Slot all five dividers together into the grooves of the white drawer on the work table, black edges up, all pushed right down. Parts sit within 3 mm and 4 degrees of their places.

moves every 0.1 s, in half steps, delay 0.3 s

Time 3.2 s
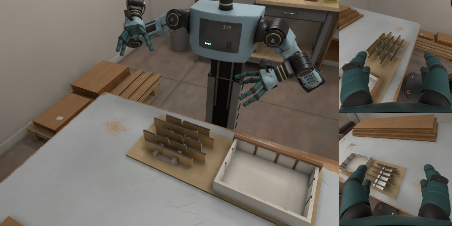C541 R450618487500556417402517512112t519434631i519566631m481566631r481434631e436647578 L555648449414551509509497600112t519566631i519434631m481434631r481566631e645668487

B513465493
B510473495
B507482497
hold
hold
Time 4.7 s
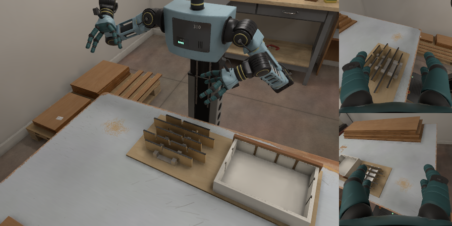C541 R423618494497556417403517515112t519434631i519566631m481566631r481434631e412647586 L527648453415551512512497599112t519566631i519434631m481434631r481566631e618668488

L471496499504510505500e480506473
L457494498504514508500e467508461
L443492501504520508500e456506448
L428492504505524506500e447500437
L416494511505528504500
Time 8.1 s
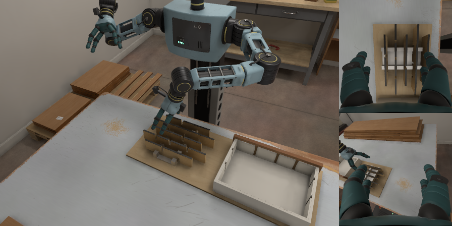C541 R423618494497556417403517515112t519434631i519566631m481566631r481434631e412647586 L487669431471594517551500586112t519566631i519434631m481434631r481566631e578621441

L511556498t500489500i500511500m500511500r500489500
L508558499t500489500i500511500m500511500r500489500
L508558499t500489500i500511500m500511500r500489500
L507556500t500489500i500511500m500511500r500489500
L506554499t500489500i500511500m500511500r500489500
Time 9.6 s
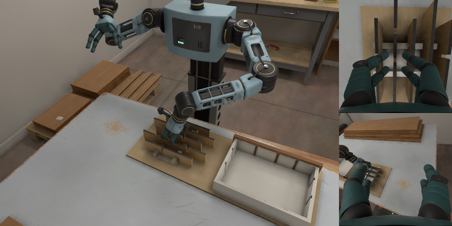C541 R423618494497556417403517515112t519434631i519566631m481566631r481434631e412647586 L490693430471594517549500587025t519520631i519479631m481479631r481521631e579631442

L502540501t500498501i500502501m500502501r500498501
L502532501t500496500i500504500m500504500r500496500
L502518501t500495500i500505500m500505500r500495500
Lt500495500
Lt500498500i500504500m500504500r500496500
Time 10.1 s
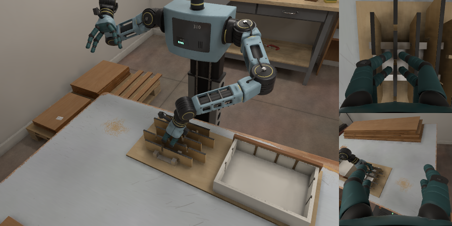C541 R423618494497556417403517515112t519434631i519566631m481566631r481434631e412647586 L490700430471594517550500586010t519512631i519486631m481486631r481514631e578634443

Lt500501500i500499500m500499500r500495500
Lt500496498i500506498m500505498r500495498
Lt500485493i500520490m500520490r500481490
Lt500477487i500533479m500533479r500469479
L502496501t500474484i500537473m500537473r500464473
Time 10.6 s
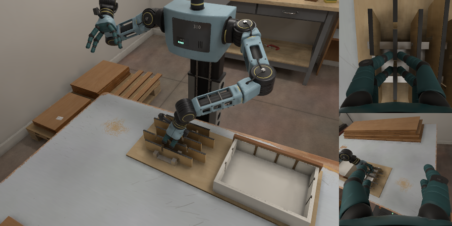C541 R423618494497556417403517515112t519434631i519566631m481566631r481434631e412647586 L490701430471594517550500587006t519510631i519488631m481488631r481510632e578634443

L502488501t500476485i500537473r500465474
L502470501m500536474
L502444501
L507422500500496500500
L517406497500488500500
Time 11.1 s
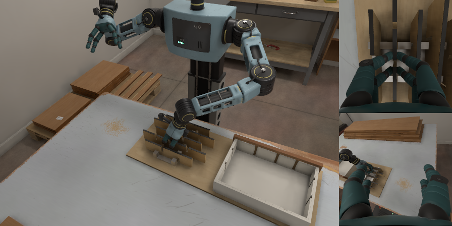C541 R423618494497556417403517515112t519434631i519566631m481566631r481434631e412647586 L490699430471594517550500586001t519507630i519490631m481490630r481508630e578633443

L527410493500478500500e534458497
L540432489500466500500e542466501
L549458486501458498500e553474506
L553476484501454498500
L553484484500454500500
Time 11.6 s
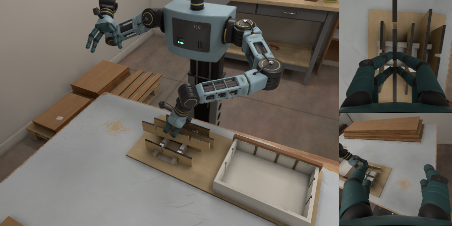C541 R423618494497556417403517515112t519434631i519566631m481566631r481434631e412647586 L493682428469594512539501592001t519507630i519490631m481490630r481508630e585626442

L553488484500454500500
L552490486500454500500
L552492486500454500500
L552496486500454500500
L553496484500454500500
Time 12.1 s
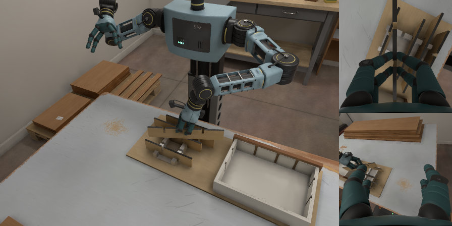C541 R424618494497556417403517515112t519434631i519566631m481566631r481434631e412647586 L505678424466594501505501600001t519507630i519490631m481490630r481508630e597623445

L553498484501454498500
L552498486500454497500
L551498485500454497500
L551498485498454499500
L551498485500454500500
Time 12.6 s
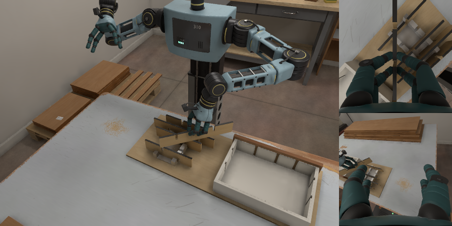C541 R424618494497556417403517515112t519434631i519566631m481566631r481434631e412647586 L515677421468594490473501596001t519507630i519490631m481490630r481508630e605622448

L552498486500454500500
L552498486500454500500
L551498485498454499500
L551498485498454499500
L551498485500452500500
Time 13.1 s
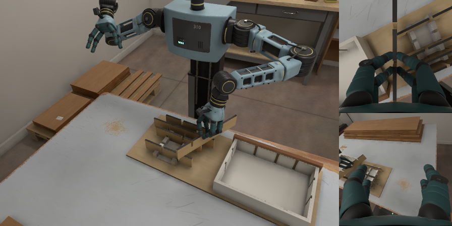C541 R424618494497556417403517515112t519434631i519566631m481566631r481434631e412647586 L528677416474594478438501578001t519507630i519490631m481490630r481508630e614622453

L551498485500452500500
L551500485501454498500
L551498485500454497500
L551498485500454497500
L551498485498454499500
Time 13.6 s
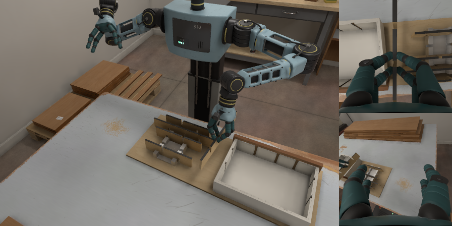C541 R424618494497556417403517515112t519434631i519566631m481566631r481434631e412647586 L539677412484594471414501551001t519507630i519490631m481490630r481508630e619621457

L551498485500454500500
L551498485500454500500
L551498485498452499500
L549500484498452499500
L549500484500454497500
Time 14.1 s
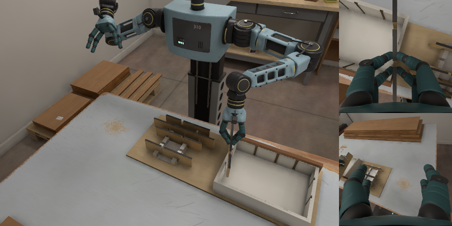C541 R424618494497556417403517515112t519434631i519566631m481566631r481434631e412647586 L550677408496594467402501517001t519507630i519490631m481490630r481508630e622621460

L551498485501454498500
L551498485501454498500
L551498485500454500500
L550498482498454499500
L552498483498452499500
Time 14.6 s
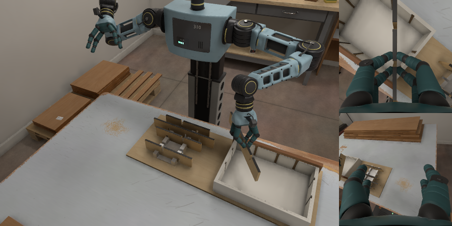C541 R424618494497556417403517515112t519434631i519566631m481566631r481434631e412647586 L562677404508594468402502481001t519507630i519490631m481490630r481508630e623621461

L549500484498452499500
L551500485501454498500
L549500484501454498500e497496493
L551500485501454498500e496494495
L549502484498454499500t500477486i500537472m500536473r500466475
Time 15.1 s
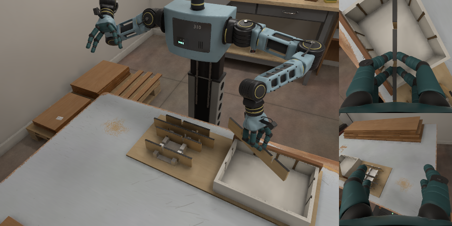C541 R424618494497556417403517515112t519434631i519566631m481566631r481434631e412647586 L573678400519594473415502447001t519507630i519490631m481490630r481508630e624621461

L549504484498454499500
L549506484498456499500
L542510486500462500500
L531518491500472500500
L518520496500482500500
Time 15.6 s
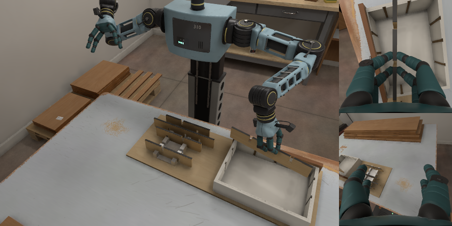C541 R424618494497556417403517515112t519434631i519566631m481566631r481434631e412647586 L584679396528594482439503421001t519507630i519490631m481491630r481508630e623620460

L507514500
hold
hold
hold
hold
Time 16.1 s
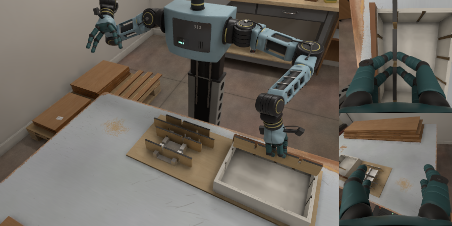C541 R424618494497556417403517515112t519434631i519566631m481566631r481434631e412647586 L589682394530594486450503413001t519507630i519490631m481491630r481508630e622621460

hold
hold
L499498502
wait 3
L499500502
L499504502
L499512502
L500516503
L500522503
L500524503500502500500
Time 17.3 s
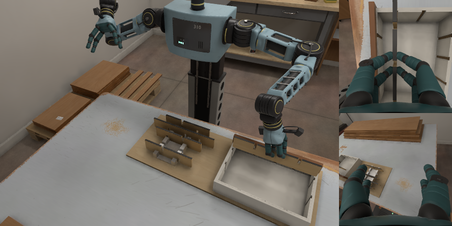C541 R424618494497556417403517515112t519434631i519566631m481566631r481434631e412647586 L588683394530594486450503413001t519507630i519490631m481491630r481508630e622621460

L500522503
L500518503
L500510503500500500500
hold
hold
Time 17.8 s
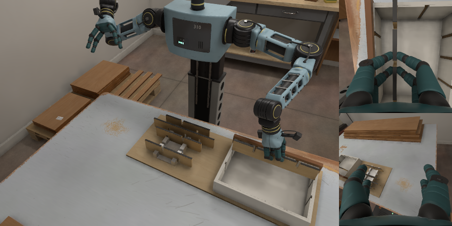C541 R424618494497556417403517515112t519434631i519566631m481566631r481434631e412647586 L588688394530594486449503414001t519507630i519490631m481491630r481508630e621622459

hold
L500518503
L500538503t500478487
L500554503
L500556503
L500548503
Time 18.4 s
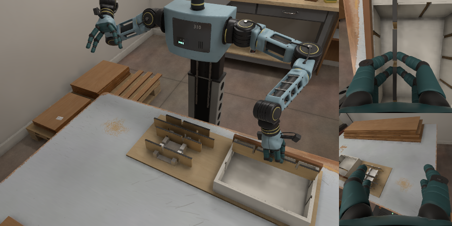C541 R424618494497556417403517515112t519434631i519566631m481566631r481434631e412647586 L588691394530594486450503414001t519507630i519490631m481491630r481508630e621623459

L500536503
hold
L500506503
hold
hold
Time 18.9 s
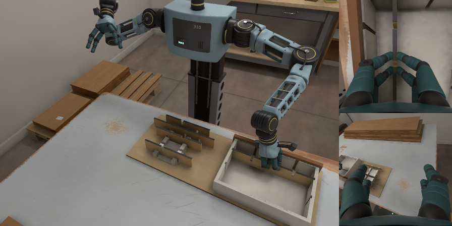C541 R424618494497556417403517515112t519434631i519566631m481566631r481434631e412647586 L588702394530594486450504414001t519507630i519490630m481491630r481508630e619626457

L502498501t500483491i500530481m500529482r500473483
L502490501t500494497i500511495m500511495r500490495
L502474501t500501500i500499500m500499500r500501500
L499454502t500503500i500497500m500497500r500503500
L495428506t500505500i500495500m500495500r500505500
L486410509498500496500t500509500i500492500m500491500r500509500
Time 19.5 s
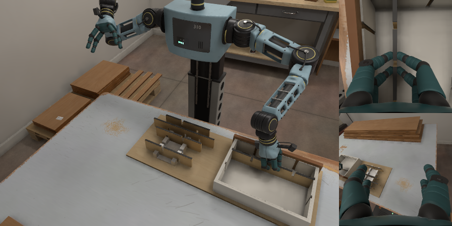C541 R424618494497556417403517515112t519434631i519566631m481566631r481434631e412647586 L588701394530594486449503414003t519509630i519489631m481490631r481509631e619625458

L456412523494500491500m500493500
L423430538490500483500i500496500e473490476
L396452551486500478500m500499500e451494459
L383472559488498476500
L379486561488498479500
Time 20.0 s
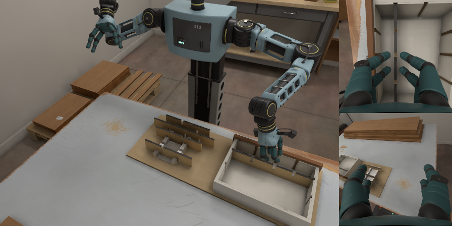C541 R424618494497556417403517515112t519434631i519566631m481566631r481434631e412647586 L582684398534592483449502414021t519518630i519481631m481481631r481518631e620622458

L378494562489500482500
L378498562491500486500
L379500561493500490500e387494455
L381500559e382472461
L382498560e383460470
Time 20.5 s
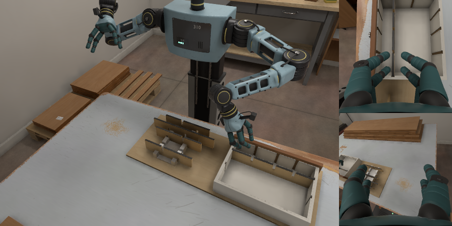C541 R424618494497556417403517515112t519434631i519566631m481566631r481434631e412647586 L556680410548584474450502413021t519519630i519481631m481481631r481519631e602624447

Re500498500 L382498560502500504500e387454482
L383498559506500509500e391450493
L385498557507500515500e397450502
L386500558509500519500e408468507
L386506558511500523500
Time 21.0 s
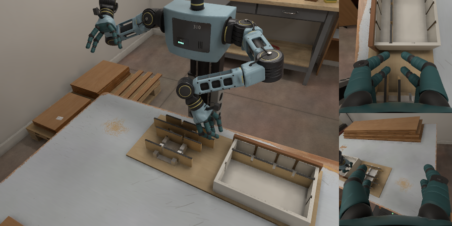C541 R423618494497556417403517515112t519434631i519566631m481566631r481434631e412647586 L529680423549583473450501413021t519519630i519481631m481481631r481519631e576616441

L387516557514500525500
L396534551514500525500
L412550543512500524500
L444558529
L474556516505500511500
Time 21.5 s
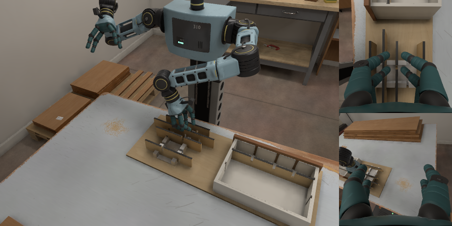C541 R423618494497556417403517515112t519434631i519566631m481566631r481434631e412647586 L503683436537591480450501413021t519519630i519481631m481481631r481519631e558614443

L494538505
hold
hold
hold
hold
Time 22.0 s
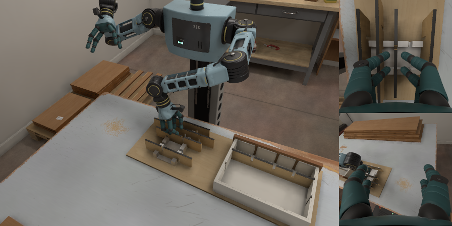C541 R423618494497556417403517515112t519434631i519566631m481566631r481434631e412647586 L495693440530594483450501413021t519519630i519481631m481481631r481519631e553620445

hold
hold
L506500499
hold
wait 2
L502520501499500502500t500497500i500504500m500504500r500496500
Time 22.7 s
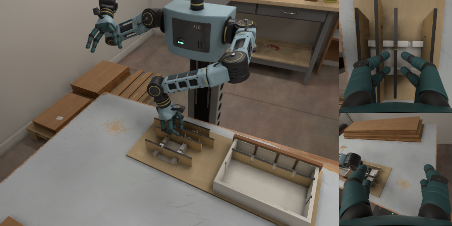C541 R423618494497556417403517515112t519434631i519566631m481566631r481434631e412647586 L495693439530594483450500413021t519519630i519481631m481481631r481519631e553620444

L502538501
L503544502i500504500m500504500r500496500
L503536500t500497500i500504500m500504500r500496500
L502522501t500497500i500504500m500504500r500496500
L502510501t500497500i500504500m500504500r500496500
Lt500497500i500504500m500504500r500496500
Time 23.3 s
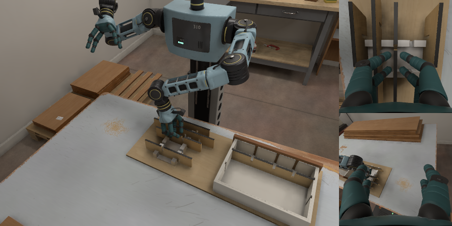C541 R423618494497556417403517515112t519434631i519566631m481566631r481434631e412647586 L495699439529594483450500413015t519516630i519485631m481485631r481516631e552624445

Lt500497500i500504500m500504500r500496500
Lt500497500i500504500m500504500r500496500
Lt500497501i500499500m500499500r500501500
Lt500492497i500514494m500514494r500486494
L504498501t500483491i500528483m500528483r500472483
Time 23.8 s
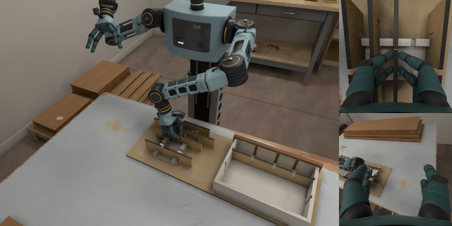C541 R423618494497556417403517515112t519434631i519566631m481566631r481434631e412647586 L495701440529594483450500413006t519512631i519489631m481489631r481511631e552624445

L504492501t500477484i500538472m500537472r500463473
L504480501t500478485i500536473m500536473
L502454501t500478486i500535474m500535474r500465474
L503430500500502500500t500479488r500465475
L514406495500508500500
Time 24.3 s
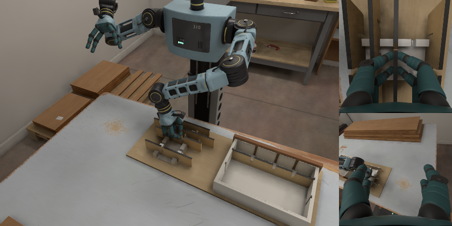C541 R423618494497556417403517515112t519434631i519566631m481566631r481434631e412647586 L496700439529594483450500413001t519509629i519492630m481492630r481509630e552624445

L528398486500516500500
L549416474500528500500
L564444463501538498500
L576468456500544497500
L577482455500546497500
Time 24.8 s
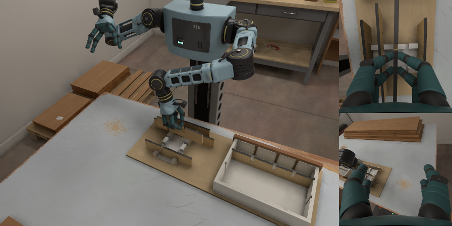C541 R423618494497556417403517515112t519434631i519566631m481566631r481434631e412647586 L499682437527594480442499418001t519509629i519492630m481492630r481509630e560614443

L577490455501548498500
L577494455501548498500
L579498456501548498500e593492511
L579498456500546497500
L577498455500546497500
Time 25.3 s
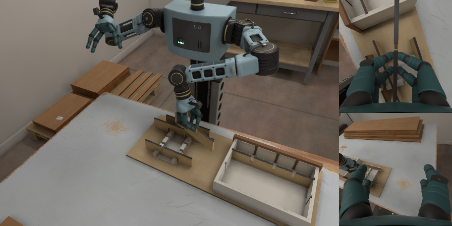C541 R423618494497556417403517515112t519434631i519566631m481566631r481434631e412647586 L515677427519594472417500444001t519509629i519492630m481492630r481509630e580611441

L576498456500546497500
L576498456501548498500
L576500456501548498500
L577500455500548500500
L577500455498546499500
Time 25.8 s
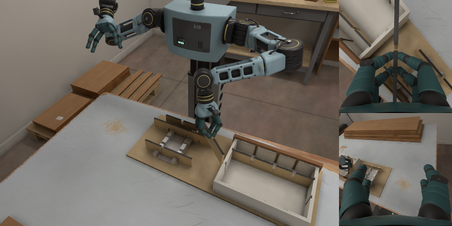C541 R424618494497556417403517515112t519434631i519566631m481566631r481434631e412647586 L530677417510594468404501473001t519509629i519492630m481492630r481509630e597611445

L577498455498546499500
L576498456498548499500
L574500455498548499500
L574502455498548499500
L573506457498546499500
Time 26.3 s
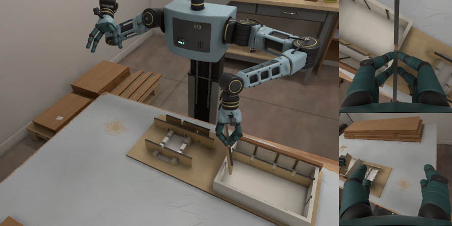C541 R424618494497556417403517515112t519434631i519566631m481566631r481434631e412647586 L547678407498594467400502510001t519509629i519492630m481492630r481509630e616615455

L569508459498542499500
L554518470498532499500
L537524480498522499500
L519520491498512499500
hold
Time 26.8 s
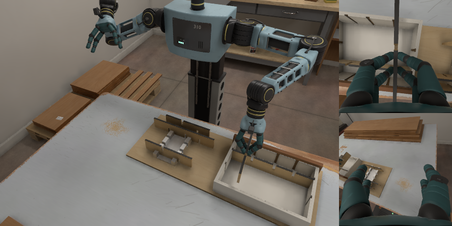C541 R424618494497556417403517515112t519434631i519566631m481566631r481434631e412647586 L563680396487594469411502545001t519509629i519492630m481492630r481509630e627618465

hold
hold
hold
hold
L498498503
hold
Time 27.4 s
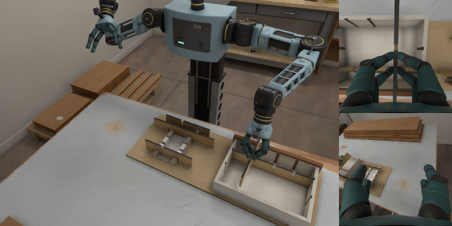C541 R424618494497556417403517515112t519434631i519566631m481566631r481434631e412647586 L566682395485594469413503550001t519509629i519492630m481492630r481509630e627619465

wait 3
L499502504503498500500
L499506504
L499512504503498500500
L500516503
L500522503
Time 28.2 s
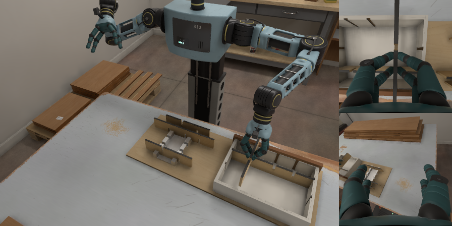C541 R424618494497556417403517515112t519434631i519566631m481566631r481434631e412647586 L565683395486594470413503549001t519509629i519492630m481492630r481509630e627619465

L500524503
L500522503
L500518503
L500510503
L500504503
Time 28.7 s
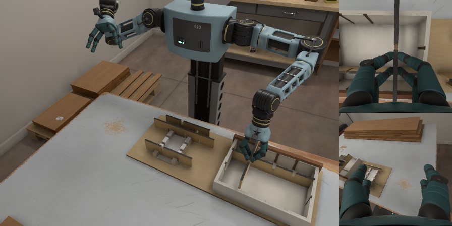C541 R424618494497556417403517515112t519434631i519566631m481566631r481434631e412647586 L565687395486595471413502549001t519509629i519492630m481492630r481509630e626619464

hold
hold
L500518503
L500538503
L500554503
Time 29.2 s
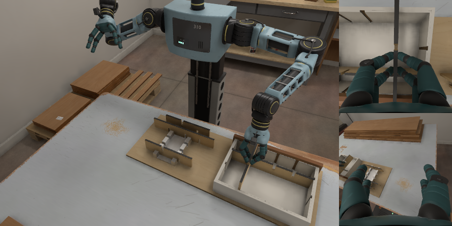C541 R424618494497556417403517515112t519434631i519566631m481566631r481434631e412647586 L565689395486595471413502549001t519509629i519492630m481492630r481509630e626619464

L502558501
L500548503e489502485
L500536503e491500491
L500518503e493498493
hold
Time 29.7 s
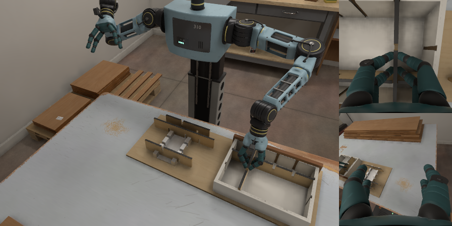C541 R424618494497556417403517515112t519434631i519566631m481566631r481434631e412647586 L565699395486595471413502549001t519509629i519492630m481492630r481509630e624620462

hold
hold
L500498503t500484492i500528483m500528482r500472482
L500490503t500495497i500510495m500510495r500490495
L500474503t500501500i500499500m500499500r500501500
L500452503t500503500i500497500m500497500r500503500
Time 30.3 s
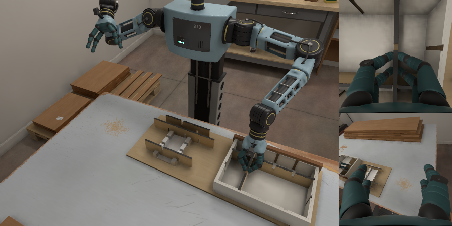C541 R424618494497556417403517515112t519434631i519566631m481566631r481434631e412647586 L565702395486595470413502549001t519509629i519492630m481491630r481509630e623620461

L495426504497504500500t500504500i500495500m500495500r500505500
L485408507496510502500t500508501i500491500m500491500r500508500
L466416513491520506500m500491500
L447438518489532509500t500504501m500494500
L435462522486540512500
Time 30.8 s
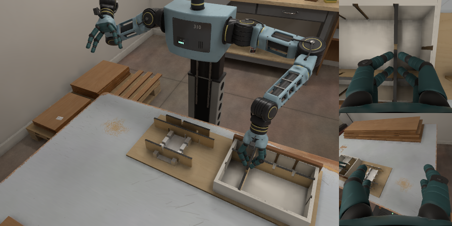C541 R424618494497556417403517515112t519434631i519566631m481566631r481434631e412647586 L565693395485594470413502550009t519513629i519488630m481487631r481513630e625620463

L429476523488544513500i500499500
L429486523488544513500m500501500
L429492523489544515500
L429496523489544515500
L429498523492544514500
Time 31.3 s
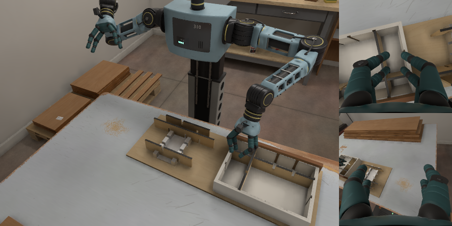C541 R424618494497556417403517515112t519434631i519566631m481566631r481434631e412647586 L550681400469589468431502573022t519518630i519481631m481480631r481519631e627619464

L426500523493546513500t500501500
Re499500502 L425500522496546512500e468492469
L424500524497546510500e461490465
L425498522499546509500
L424498524500546507500
